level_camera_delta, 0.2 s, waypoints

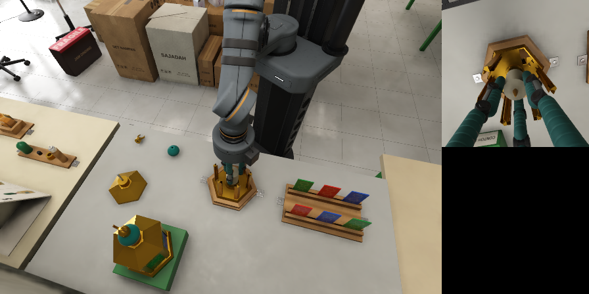R 21 624 329, 1 100 0, 97 -1 25, 36. Base. Camera 718, -2 83 56, 100 2 0

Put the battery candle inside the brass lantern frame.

R500514500500498500494 B500500500
